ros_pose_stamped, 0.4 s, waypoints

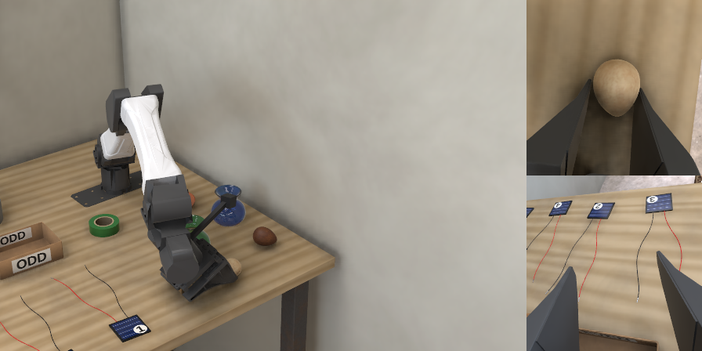R 273 -341 121, 87 32 -37, 32 -95 -7, 75. L 492 269 15, 3 51 -86, 100 -8 -2, 41. Camera 1570 -593 962, -66 58 -47, 66 75 1
right_pose: {position: {x: 0.2731, y: -0.3408, z: 0.1212}, orientation: {x: -0.819, y: -0.112, z: -0.549, w: 0.120}}
right_gripper: {position: 0.0750}
left_pose: {position: {x: 0.4921, y: 0.2694, z: 0.0151}, orientation: {x: -0.711, y: -0.652, z: -0.187, w: 0.185}}
left_gripper: {position: 0.0414}

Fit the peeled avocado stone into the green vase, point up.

left_pose: {position: {x: 0.4922, y: 0.2694, z: 0.0153}, orientation: {x: -0.711, y: -0.652, z: -0.187, w: 0.185}}
left_gripper: {position: 0.0358}
